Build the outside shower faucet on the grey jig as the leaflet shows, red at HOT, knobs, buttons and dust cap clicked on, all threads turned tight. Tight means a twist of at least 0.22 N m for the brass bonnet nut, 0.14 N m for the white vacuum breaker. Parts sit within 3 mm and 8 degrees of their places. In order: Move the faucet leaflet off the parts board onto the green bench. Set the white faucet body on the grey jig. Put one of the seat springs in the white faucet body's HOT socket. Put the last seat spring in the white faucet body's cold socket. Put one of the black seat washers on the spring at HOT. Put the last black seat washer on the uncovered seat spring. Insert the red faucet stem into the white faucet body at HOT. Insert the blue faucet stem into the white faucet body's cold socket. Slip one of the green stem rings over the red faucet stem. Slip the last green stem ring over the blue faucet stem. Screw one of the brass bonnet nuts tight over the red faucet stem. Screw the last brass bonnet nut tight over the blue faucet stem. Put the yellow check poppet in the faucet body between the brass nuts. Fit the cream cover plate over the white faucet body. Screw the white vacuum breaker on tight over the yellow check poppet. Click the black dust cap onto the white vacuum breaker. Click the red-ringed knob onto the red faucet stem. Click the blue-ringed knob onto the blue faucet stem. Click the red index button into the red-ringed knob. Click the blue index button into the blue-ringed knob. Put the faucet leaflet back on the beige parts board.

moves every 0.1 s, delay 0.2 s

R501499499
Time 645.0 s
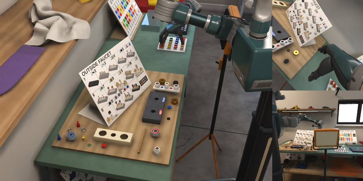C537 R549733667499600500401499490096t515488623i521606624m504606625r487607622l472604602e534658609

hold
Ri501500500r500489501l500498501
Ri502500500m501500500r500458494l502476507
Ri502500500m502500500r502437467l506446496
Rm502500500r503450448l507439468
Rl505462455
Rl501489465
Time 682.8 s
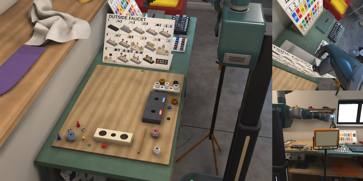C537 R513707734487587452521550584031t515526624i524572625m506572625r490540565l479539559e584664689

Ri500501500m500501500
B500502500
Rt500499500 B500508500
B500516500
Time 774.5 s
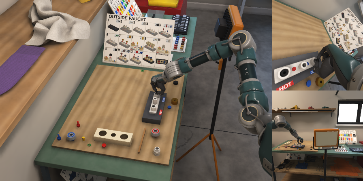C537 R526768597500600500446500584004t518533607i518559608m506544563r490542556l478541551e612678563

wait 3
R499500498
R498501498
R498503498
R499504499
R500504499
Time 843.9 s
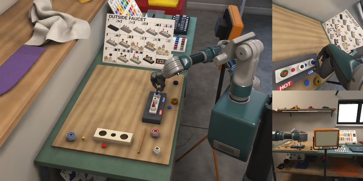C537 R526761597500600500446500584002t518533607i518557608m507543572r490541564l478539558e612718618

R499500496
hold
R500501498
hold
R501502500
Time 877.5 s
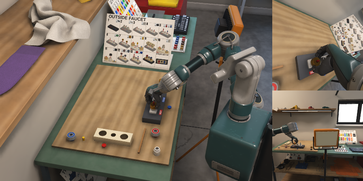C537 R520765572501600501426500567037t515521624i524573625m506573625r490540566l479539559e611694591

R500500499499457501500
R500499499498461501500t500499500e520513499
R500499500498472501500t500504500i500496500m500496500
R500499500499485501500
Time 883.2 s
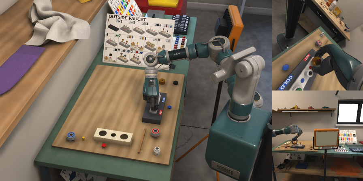C537 R520765572500600500518500402037t515520624i524572626m506572625r490543556l478542551e591699590

R501498499500442500500i500501500r500500501l500500501e462496486
R501498499500442500500r500500503l501498503
R500498499500441500500m500501501r500499503l500499503
R500499499500441499500r500498507l501498505e480487488
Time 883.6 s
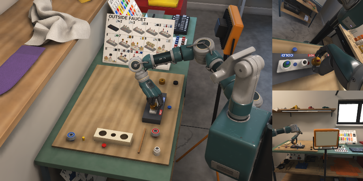C537 R520765572499600499584500446037t515521624i524573626m506572625r490542557l478541552e576698585

R499499499501442499500l500499503e486479488
R500498499501442500500r500500504
R500499498500441500500r500500502l500500502
R501499499500441500500r500500502e511487501
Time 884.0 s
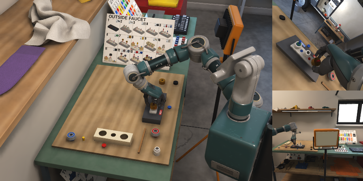C537 R520765572500600500597500524037t515521624i524573626m506573626r490541564l478539557e570691581

R500499499500442500500
R500499498500442499500l501500501
R500500498499442499500
R500500499499442500500l500500501
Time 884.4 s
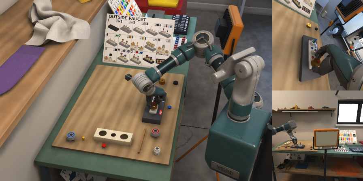C537 R520765572500600500548500587037t515520624i524573626m506573626r490541566l478539558e577687582

R500499499499442500500l500500501
R500501498500441500500e555514516
R500502498499441500500m501503500e564529517
R501501499499442500500m500501500
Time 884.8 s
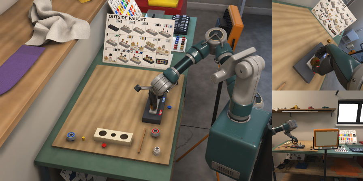C537 R520765572501600500469500595037t515520624i524573626m506572625r490541566l479539559e595688588

R501500499499445500500
R500499498499450501500
R499500498499454501500
R500500499499459501500e527516499
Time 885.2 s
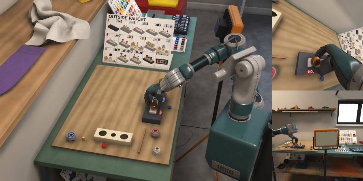C537 R520765572501600500412501547038t515520624i524573626m506573625r490541566l479539560e617697591

R500500500499464500500t500503500i499495500m500497500
R500500500499477500500t500505500i499493500m500495500
R500499500499489500500t500505500i500493500m500495500
Rt499500500m500495500
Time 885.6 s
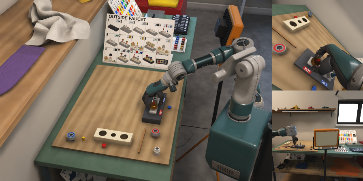C537 R520765572500600501400500500033t515522625i523569626m506571625r490541566l479539560e623701591

Ri500498499m500495500
Rt500503500i499496499m500499500
Rt501511498i499493498m500498498r500500499l500500499
Rt502517496i499490498m500495497r500500497l500500497
R500500498500505500500t502524493i498486496m500490496l501500497
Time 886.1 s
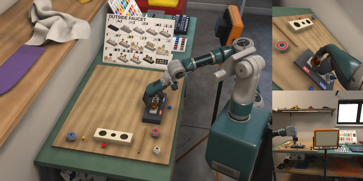C537 R520765572500600500400500497030t515522625i524568626m506567626r490541566l479539560e624701591

R500499498500513501500t503528491i498484495m500488496r500500497
R500499498501525500500i498483495r500500497l501501498
R501499499501537500500t504524493i498485496m499489496l501501498e489507502
R500499499501545500500t504519495i498487497m499491497r500500497l500500498
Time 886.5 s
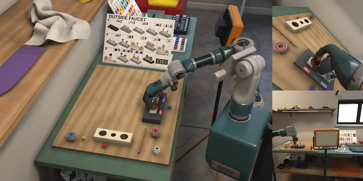C537 R520765572500600500401500515027t514525624i525567626m507567625r490540562l479540556e623701591

R500499499501552501500t505522493i497486496m499490496l500500498
R500498499501556501500t505525492i497484495m500489496r500501497l500500498
R500498499501557500500t504528491i497483495m500488496l500501498
R500498499501557500500r500501498l500501498e442489495
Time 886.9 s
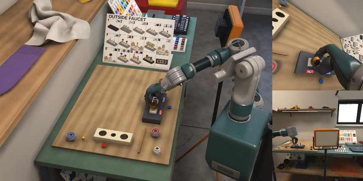C537 R520766572500600499426500567027t515524624i525567626m506566625r490540559l479540554e611701592

R500499499501557499500r500501498
R500499498501557499500l500501499e446489488
R500499498501557499500e449479482
R501499499501555499500t507528491m499488495r499501499e458477481
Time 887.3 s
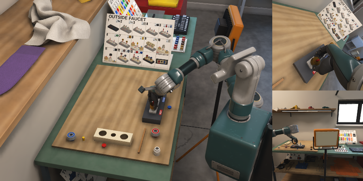C537 R520765572499600499495501600027t513524624i525566626m507566626r490542557l478541551e588698589

R501498499501542500500e471484485
R501498500500529500500e483489490
R500498500500521500500
R500498500500520500500
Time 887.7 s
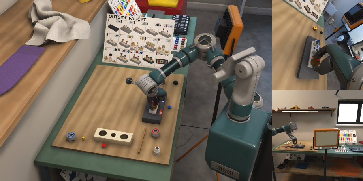C537 R520766572500600501557500582027t514524624i525566626m507566625r490543556l478542551e576691583

R500498500500519500500
R500499500500522500500t507529491
R501499500500535500500e488497493
R501499500500549500500
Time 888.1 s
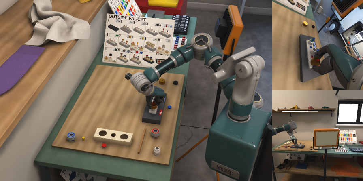C537 R520766572500600500577500564027t514524625i525566626m507566625r490543556l478542551e573692582

R500499500501556500500e493503497
R500499500500556500500
R501499500500552500500
R501500500500546500500
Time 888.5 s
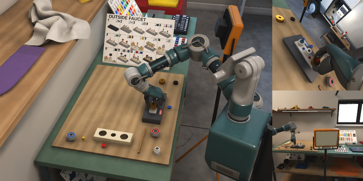C537 R520766571500600501600500504027t515524625i525566626m507566625r490543556l478542551e570692581

R501500500500537500500
R501500500500530501500
R501500500500527501500t508529490m499489495
R501500500500527500500
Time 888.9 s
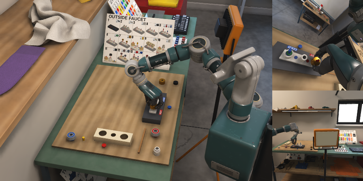C537 R520766571500600500585500448027t514524625i524566626m507566625r490543556l478542551e574695584

R501500500500527500500
R502500501500526500500
R502500500500526501500
R501500500500526501500
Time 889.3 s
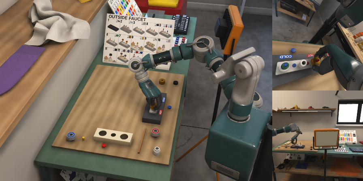C537 R520765571501600500561500421027t516524624i524567626m506566625r490543556l478542551e580696586

R501501500500527501500
R501501500500527500500
R501501500500526500500
R501501500500526501500t504527491i497482494m500489496
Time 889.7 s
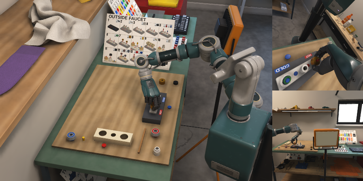C537 R520765571500600500529500404027t517525624i524567626m506566625r490543556l478542551e588697589

R501501500500527501500
R501500500500527501500
R501500500500526500500e523496502
R501501499501526500500
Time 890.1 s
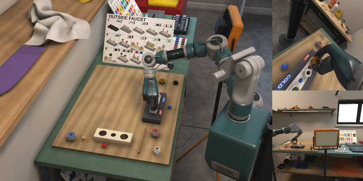C537 R520765572500600500494500400027t517525624i524567626m506566625r490543556l478542551e597697591

R501501499501526501500e525505503
R501500499500524501500
R501500499500516501500
hold
